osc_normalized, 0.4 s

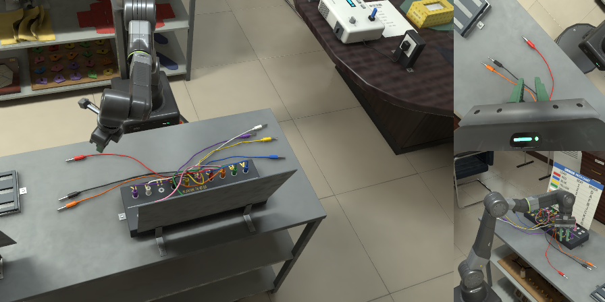R 527 -232 160, -18 -21 -96, -77 64 0, 22. Base. Camera 1375 -250 1232, -54 29 -79, 33 94 12

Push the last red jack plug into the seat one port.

[-0.194, -0.197, -0.072, -0.249, 0.160, 0.351, 0.59, 0.000, 0.000, 0.000]
